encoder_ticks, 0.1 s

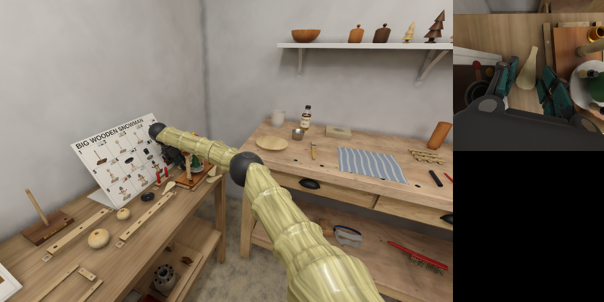R joints 85 22 97 47 58 96 100, 1038 -310 847, 10 -42 -90, -97 -23 0, 47. Torso joints 539. Base. Head -31 28. Camera 129 -47 1415, 76 -45 -48, -51 -86 0
3020,2299,3153,2586,2712,3139,3190,47,539,0,0,2048,1698,2371

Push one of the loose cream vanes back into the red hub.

3020,2297,3153,2584,2713,3140,3192,9,539,0,0,2048,1699,2372
